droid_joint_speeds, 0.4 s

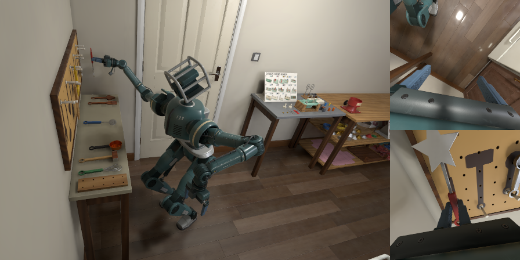R joints 148 116 -87 76 100 -47 -39, 282 -799 340, 92 -35 16, 36 93 0, 15. L joints 19 114 -27 114 109 -76 12, 317 471 57, 0 0 -100, 0 100 0, 110. Torso joints 240. Base. Camera 908 945 961, -61 -58 -54, -75 64 15

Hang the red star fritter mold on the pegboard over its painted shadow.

[0.08, -0.14, -0.16, -0.24, 0.15, 0.12, -0.18, 1.00, 0.00, 0.00, 0.00, 0.00, 0.00, 0.00, 0.00, 0.00, 0.000, 0.000, 0.000, 0.000]
